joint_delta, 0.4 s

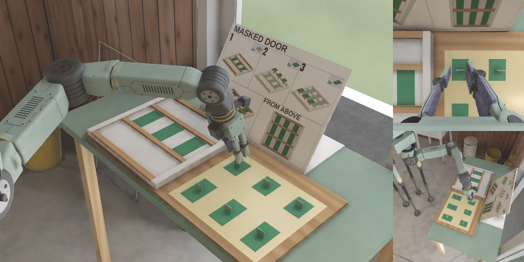R joints -48 98 86 93 100 84 -59, 848 31 67, 34 8 -94, 23 -97 0, 34. Torso joints 619. Camera 273 -821 854, 39 72 -58, 88 -48 -1

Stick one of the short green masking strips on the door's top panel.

R515483520484519482499500
